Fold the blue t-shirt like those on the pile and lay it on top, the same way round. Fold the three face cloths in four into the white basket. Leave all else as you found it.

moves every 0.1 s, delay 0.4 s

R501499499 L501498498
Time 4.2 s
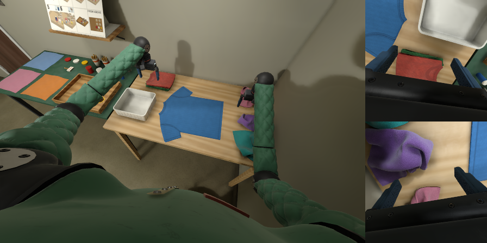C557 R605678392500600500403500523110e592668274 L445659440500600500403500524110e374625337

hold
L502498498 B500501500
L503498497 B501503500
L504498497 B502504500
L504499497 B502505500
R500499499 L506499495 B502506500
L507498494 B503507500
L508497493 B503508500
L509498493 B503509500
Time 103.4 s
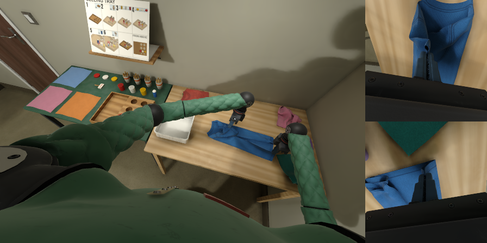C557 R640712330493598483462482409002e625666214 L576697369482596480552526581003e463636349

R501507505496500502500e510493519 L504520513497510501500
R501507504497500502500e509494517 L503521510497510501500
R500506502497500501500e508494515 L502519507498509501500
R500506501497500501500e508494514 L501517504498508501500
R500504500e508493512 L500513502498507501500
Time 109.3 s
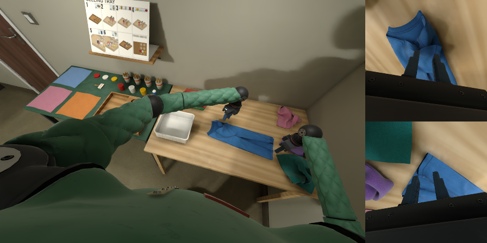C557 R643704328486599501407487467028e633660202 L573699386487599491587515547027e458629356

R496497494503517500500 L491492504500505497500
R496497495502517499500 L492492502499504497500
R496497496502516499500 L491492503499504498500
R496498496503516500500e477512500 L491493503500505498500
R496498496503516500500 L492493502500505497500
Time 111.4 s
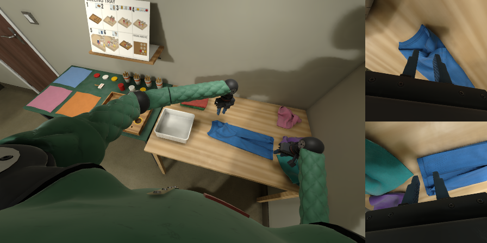C557 R639702323495598521408488536028e608672192 L563692391497599490596505528030e444626359

L498508497501505499494e504499500
L498514497502507499500
L499517498503508499494
L499520497503509499500
L499520497503510498495
L499521497503511498500
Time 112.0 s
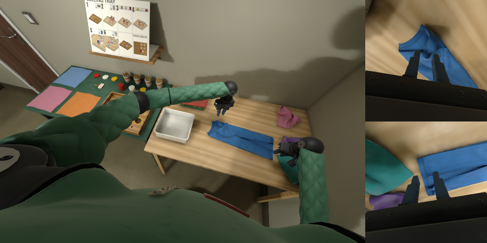C557 R639702323495598521408488536028e608672192 L563696390498600492598504522024e443627359

L499521498503511499496
L500520498503511499500
L500520499503511499500
L501519503501510499500
L503518507500509499500
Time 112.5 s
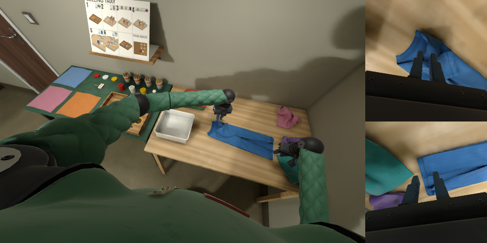C557 R639702323495598521408488536028e608672192 L563708389499600497600501503010e444629357

L504515509500505499500
L503513510501502500500
L502508509501501500500
L502504506
L500501503
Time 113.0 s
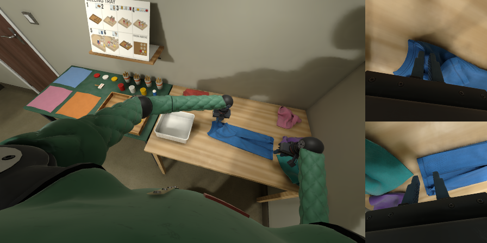C557 R639702324495598521408488536028e608672192 L565719392500600499599500486010e448631355

L499498501500500500503
L499491500
L499484500500499500507
L499476500499499501500
L499470499498499502506
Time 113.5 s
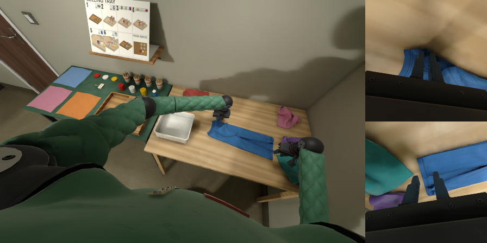C557 R639702323495598521408488536028e608672192 L566722395500600500599500485010e451631355

L498466496495497504500
L496465494492496506504
L495464493492496506500
L494469491493496506503e508488508
L494476492495497505500
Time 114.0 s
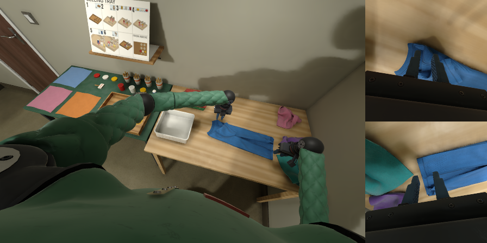C557 R639702323495598521408488536028e608672192 L566709394496600496599503488023e450627358

L495482494496498503500
L496491496
L498496498499499501500
hold
hold
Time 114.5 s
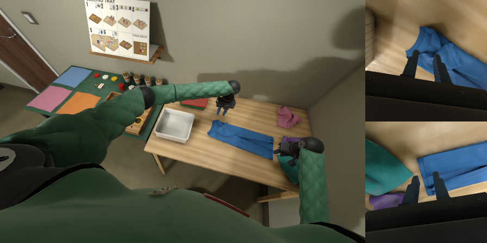C557 R639701323495598521408488536028e608672192 L563695391488598484599511493030e450621362

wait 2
R498498499
R496498501 B501500498
R494498502500499500500 B502499495
R492499504500498500500 B503499493
R490499505500498500500 B504499491
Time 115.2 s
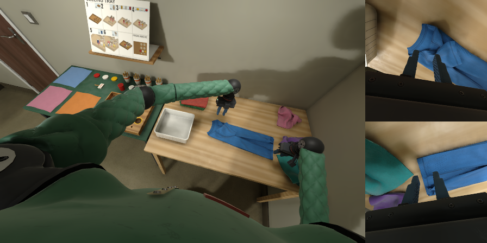C557 R639701323495598521408488536028e608672192 L563694391487598483599512494030e451621362

R487499506500498500500 B505498489
R484498507500497500500 B506498486
R483498508500497500500 B507498484
R482499509500496500500 B507498483
R479498510500496500500 B508497481
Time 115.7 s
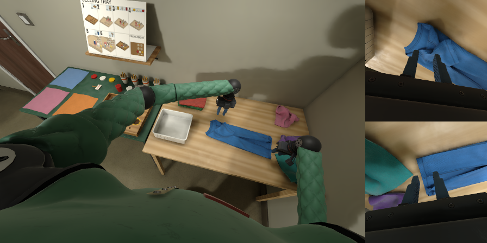C557 R636701326495598521407488534028e607672194 L563694391487598483599512494030e452621363

R478498510500496500500 B509497480
R477499510500496500500 B509497479
R476499510500495500500 B510497478
R475498510500495500500e493504516 B510496478
R474498510500496500500 B510496477
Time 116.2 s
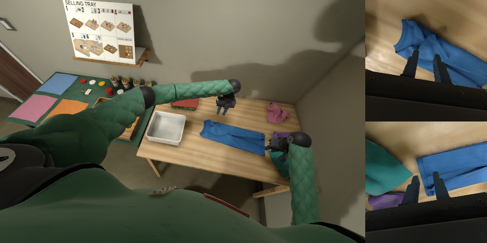C557 R626701331493598520405488527028e606674198 L563694391487598483599512494030e452621363

R474498509500496500500 L499498499 B510497477
R474498508500495500500 B510497477
R474498508501495500500 B509496478
R474498508501495500500 B510496477
R475498507500496500500 B510497478
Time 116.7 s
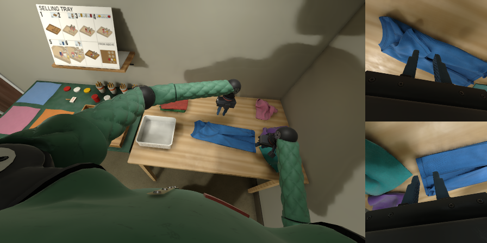C557 R613702337492598519403488519028e603676203 L563694390487598483599512494030e452621363

R477499506500496500500 B509497479
R477499506500496500500 B508497481
R479498505500497500500 B507498483
R482498503500497500500 B507498485
R483498502500497500500 B506498486
